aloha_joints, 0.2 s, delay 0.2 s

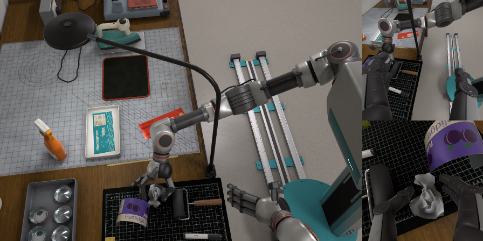R joints 60 3 -35 33 -114 68 -152, 758 7 28, 19 61 -77, 95 -32 -2, 56, tips 0 -26 145, 23 40 146, 0 48 147, -23 104 128. L joints 40 38 -13 118 -86 88 -122, 461 135 294, 17 -81 -56, -99 -12 -12, 126, tips 0 76 145, 23 -74 147, 0 -74 147, -23 -74 147. Torso joints 616. Camera 708 529 1281, -5 -56 -83, -99 12 -2
[0.701, 0.657, -0.225, 2.058, -1.502, 1.542, -2.129, 1.00, 0.000, 0.076, 0.145, 0.023, -0.074, 0.147, 0.000, -0.074, 0.147, -0.023, -0.074, 0.147, 1.046, 0.048, -0.612, 0.581, -1.986, 1.180, -2.661, 0.45, 0.000, -0.026, 0.145, 0.023, 0.040, 0.146, 0.000, 0.048, 0.147, -0.023, 0.104, 0.128, 0.616]

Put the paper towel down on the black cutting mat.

[0.703, 0.657, -0.225, 2.057, -1.501, 1.542, -2.127, 1.00, 0.000, 0.076, 0.145, 0.023, -0.074, 0.147, 0.000, -0.074, 0.147, -0.023, -0.074, 0.147, 1.066, 0.064, -0.587, 0.663, -2.017, 1.250, -2.590, 0.45, 0.000, -0.026, 0.145, 0.023, 0.041, 0.146, 0.000, 0.048, 0.147, -0.023, 0.104, 0.128, 0.615]
